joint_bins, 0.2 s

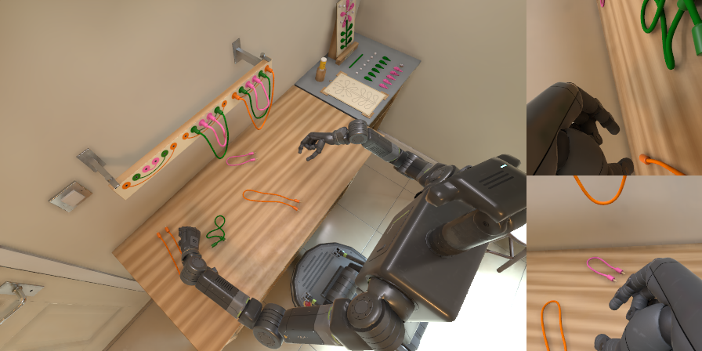R joints 18 38 -9 122 51 -68 58, 466 -174 205, 13 70 -71, 98 -18 1, 18, tips 15 24 125, 15 70 126, 6 44 74, -10 40 66, -21 39 59. L joints 33 30 -7 65 67 -48 -104, 652 378 73, 72 25 -65, -37 93 -5, 17, tips 15 -25 124, 15 -70 126, 6 -43 74, -10 -40 66, -21 -39 59. Torso joints 333. Base. Camera 208 368 1100, 32 -35 -88, -77 -64 -2

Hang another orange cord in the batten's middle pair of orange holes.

128 127 127 129 126 127 129 49 128 128 128 128 128 128 128 128 128 128 128 128 128 128 128 127 129 129 128 130 128 127 44 128 128 128 128 128 128 128 128 128 128 128 128 128 128 128 128 125 140 124
